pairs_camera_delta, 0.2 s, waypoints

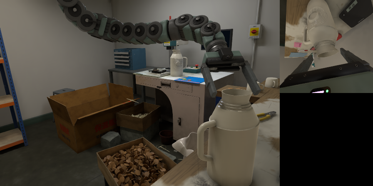R 270 -6 542, 4 80 -60, 100 -5 -1, 110. Base. Camera 1154, -5 -96 -27

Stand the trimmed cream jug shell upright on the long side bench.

position x=-2 y=-44 z=+28 rotation rx=-0.1 ry=+0.2 rz=+0.3 | base forward=+0 left=+0 turn_left=+0.0
